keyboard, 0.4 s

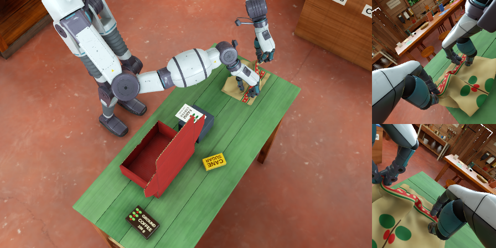R 288 1544 1055, 0 100 0, 89 0 -46, 21, tips 22 38 152, 29 77 154, 6 81 154. L 363 1502 1205, 0 100 1, -56 -1 83, 0, tips 20 -48 153, 30 -65 155, 7 -64 154. Base. Camera 1565, 0 87 49, 100 0 0

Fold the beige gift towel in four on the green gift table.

R> f3 k1 l1 z2 thumb 0 -1 0 middle 0 0 1
